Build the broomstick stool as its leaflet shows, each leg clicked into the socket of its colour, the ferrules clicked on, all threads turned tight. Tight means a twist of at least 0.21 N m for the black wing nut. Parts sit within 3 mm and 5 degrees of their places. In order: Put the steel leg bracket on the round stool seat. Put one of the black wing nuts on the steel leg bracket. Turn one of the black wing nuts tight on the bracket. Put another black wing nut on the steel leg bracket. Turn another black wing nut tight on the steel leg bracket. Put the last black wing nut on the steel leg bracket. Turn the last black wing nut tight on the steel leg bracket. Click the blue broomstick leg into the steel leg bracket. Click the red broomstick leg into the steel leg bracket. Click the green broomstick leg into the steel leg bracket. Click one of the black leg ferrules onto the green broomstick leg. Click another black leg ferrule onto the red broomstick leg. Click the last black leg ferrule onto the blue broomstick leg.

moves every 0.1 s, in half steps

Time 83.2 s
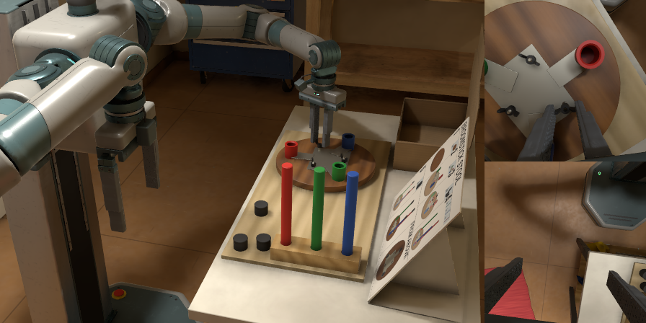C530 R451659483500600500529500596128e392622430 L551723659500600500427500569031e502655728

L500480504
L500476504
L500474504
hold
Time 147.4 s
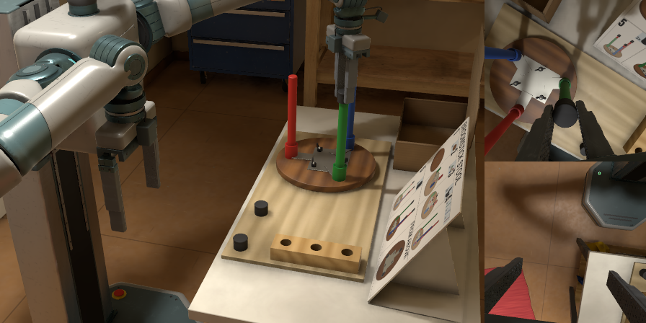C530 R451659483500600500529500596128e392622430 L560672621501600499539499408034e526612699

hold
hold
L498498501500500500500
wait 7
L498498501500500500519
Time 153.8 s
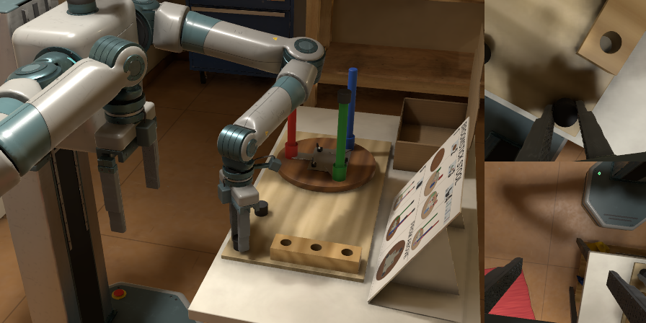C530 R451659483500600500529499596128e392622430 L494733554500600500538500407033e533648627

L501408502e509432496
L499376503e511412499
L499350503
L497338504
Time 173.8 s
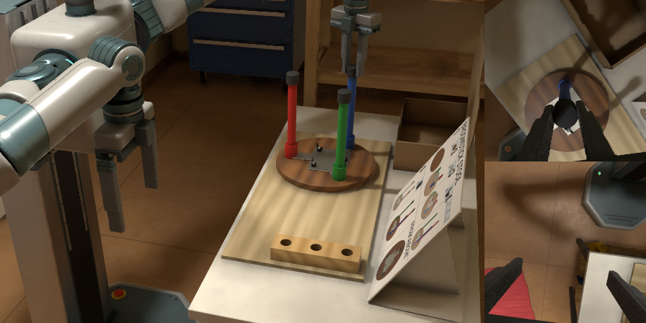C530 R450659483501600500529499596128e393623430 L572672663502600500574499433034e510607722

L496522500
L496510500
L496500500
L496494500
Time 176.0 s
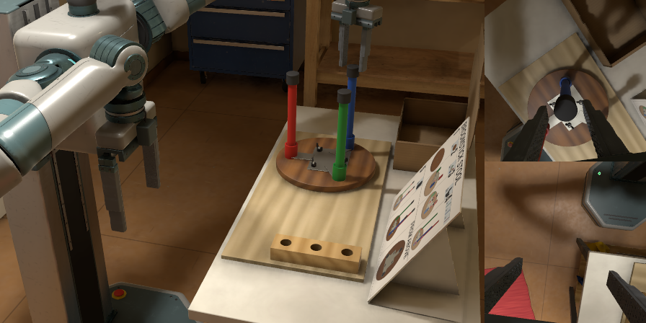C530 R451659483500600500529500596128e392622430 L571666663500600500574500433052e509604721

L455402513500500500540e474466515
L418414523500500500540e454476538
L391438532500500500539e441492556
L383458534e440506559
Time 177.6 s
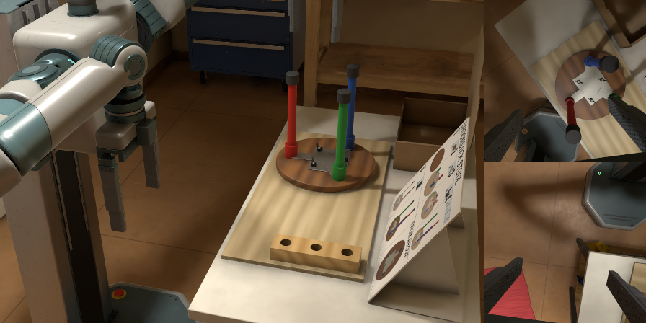C530 R451659483500600500529500596128e392623430 L545647670500600500574500433128e494602735

hold
hold
hold
hold
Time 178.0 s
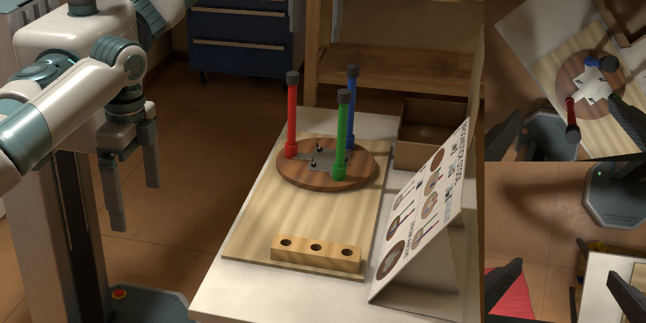C530 R451659483500600500529500596128e392623430 L545647670500600500574500433128e494602735

done
